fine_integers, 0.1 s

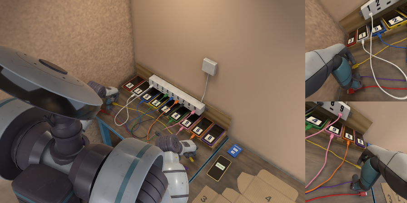R 472 -216 31, -1 -2 -100, 77 -64 0, 27, tips 24 26 134, 24 94 139, 9 54 92. L 649 312 33, 0 2 -100, -100 -5 0, 22, tips 24 -27 134, 26 -84 135, 9 -54 93. Base. Camera -217 -361 1177, 62 29 -72, 41 -91 -1
47243,-21580,3067,28342,13265,-289,2750,2414,2592,13373,2369,9373,13906,869,5391,9230,64857,31248,3281,-22596,21590,266,2193,2403,-2668,13355,2564,-8388,13496,852,-5414,9308,0,0,0

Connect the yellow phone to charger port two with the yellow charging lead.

47449,-21961,2967,28469,12570,-23,1511,2414,3492,13273,2569,8473,13506,869,5392,9241,65318,31314,3182,-22937,20971,-134,1318,2420,-3313,13282,2564,-7888,13596,853,-5415,9280,10,-9,-1
